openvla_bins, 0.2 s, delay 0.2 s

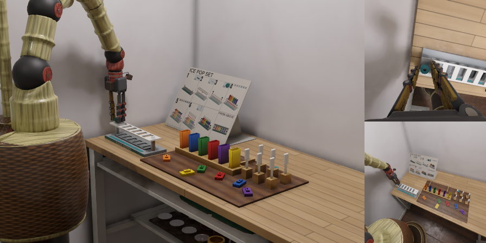R -286 -21 2509, 0 96 27, 78 17 -60, 34. Base. Camera 767, 0 -96 -28

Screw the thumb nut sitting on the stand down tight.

128 128 128 128 128 128 34 128 128 128
